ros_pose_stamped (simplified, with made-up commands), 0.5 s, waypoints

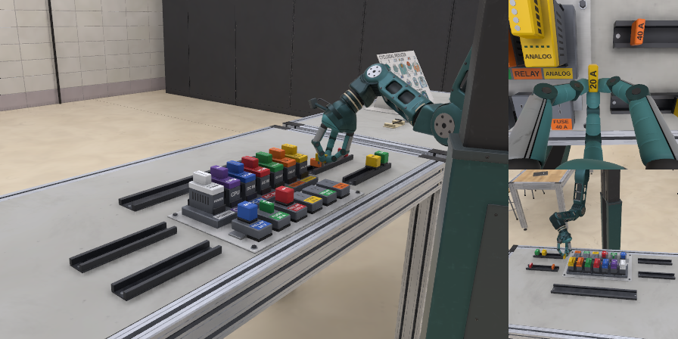R 322 378 875, 12 25 -96, 61 -78 -13, 4, tips 0 -13 151, 11 6 152, -4 3 149. Base. Camera -934 197 1245, 91 28 -31, 30 -95 2
pose: {position: {x: 0.3217, y: 0.3777, z: 0.8746}, orientation: {x: -0.939, y: -0.312, z: -0.096, w: 0.103}}
gripper: {position: 0.0035}
thumb: {thumb_x: 0.0000, thumb_y: -0.0127, thumb_z: 0.1510}
index: {index_x: 0.0107, index_y: 0.0062, index_z: 0.1517}
middle: {middle_x: -0.0043, middle_y: 0.0025, middle_z: 0.1487}
base: {forward: 0.0000, left: 0.0000, turn_left: 0.000}

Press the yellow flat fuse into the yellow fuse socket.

pose: {position: {x: 0.1943, y: 0.3864, z: 0.8752}, orientation: {x: -0.939, y: -0.312, z: -0.099, w: 0.107}}
gripper: {position: 0.0093}
thumb: {thumb_x: 0.0010, thumb_y: 0.0074, thumb_z: 0.1390}
index: {index_x: -0.0147, index_y: -0.0117, index_z: 0.1303}
middle: {middle_x: 0.0107, middle_y: -0.0065, middle_z: 0.1377}
